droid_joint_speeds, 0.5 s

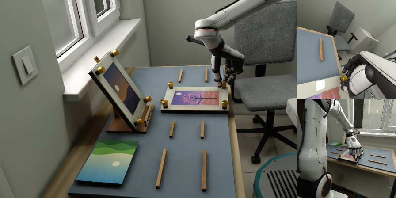R joints -2 10 106 -59 113 107, 469 -85 68, 1 2 -100, -74 -67 -2, 28, tips 21 41 177, 34 91 178, 9 90 178, -14 58 89, -31 56 82. Torso joints 327. Base. Camera 648 1109 632, 12 -88 -47, -99 -8 -10

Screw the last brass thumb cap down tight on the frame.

[-0.11, -0.66, 0.72, -0.06, -1.25, -0.85, 0.80, 0.000, 0.002, -0.001, 0.000, 0.000, 0.000, 0.000, 0.000, 0.000, 0.000, 0.000, 0.005, 0.000, -0.002, 0.005, 0.000, 0.000, 0.000, 0.000]
